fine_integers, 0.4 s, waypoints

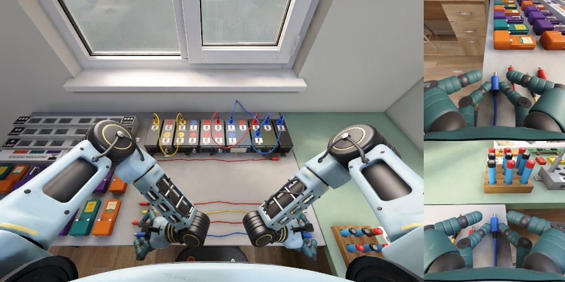R 202 -317 28, -1 -87 -50, -100 1 0, 32, tips 19 -24 109, 19 24 109, -19 14 132, -19 -13 131. L 202 234 28, 0 87 -50, 100 0 0, 32, tips 19 24 109, 19 -24 109, -19 -12 133, -19 15 133. Base. Head 0 53. Camera 126 -1 636, 60 0 -80, 0 -100 0
20219,-31672,2792,15755,-15838,9119,3193,1857,-2405,10910,1857,2408,10914,-1857,1392,13189,-1857,-1310,13110,20228,23380,2844,-15854,-15833,-9174,3177,1857,2390,10918,1857,-2407,10899,-1857,-1163,13264,-1857,1494,13284,0,0,0,5,9250

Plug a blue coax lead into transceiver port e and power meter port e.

20730,-31319,3567,15777,-15903,9122,3172,1857,-2424,10934,1857,2383,10927,-1857,-808,12289,-1857,758,12328,20874,23046,3672,-15847,-15831,-9177,3202,1857,2404,10925,1857,-2428,10910,-1857,500,12625,-1857,64,12718,11,-2,1,9,9249
